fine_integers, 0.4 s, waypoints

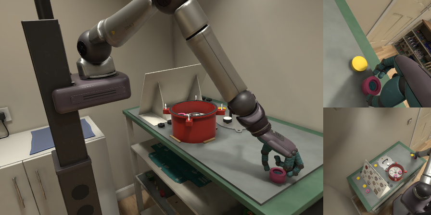R 425 -486 47, -1 0 -100, 54 -84 0, 45, tips 15 16 124, 24 76 126, 6 76 125, -10 40 66, -21 39 59. Base. Camera -138 -818 471, 45 83 -33, 86 -50 -8
42463,-48611,4651,-30108,-8876,73,4509,1475,1602,12444,2379,7628,12562,600,7593,12542,-1016,4011,6588,-2134,3854,5918,0,0,0

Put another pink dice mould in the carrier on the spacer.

42471,-48580,3494,-30135,-8909,76,2411,1572,2494,12362,2378,6852,12562,599,6932,12542,-1022,4015,6516,-2056,3868,5870,-20,-71,-8
